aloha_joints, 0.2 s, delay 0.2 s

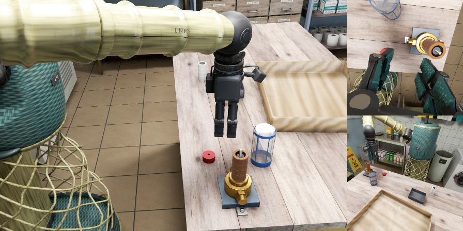R joints 130 44 48 103 -64 -74 -129, 735 -253 1045, 0 0 -100, -9 -100 0, 52. Torso joints 613. Camera 676 -893 1511, -9 82 -57, 100 7 -5
[2.276, 0.762, 0.834, 1.806, -1.119, -1.284, -2.259, 0.46, 0.613]

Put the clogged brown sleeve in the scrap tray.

[2.233, 0.801, 0.803, 1.716, -1.151, -1.283, -2.372, 0.46, 0.613]
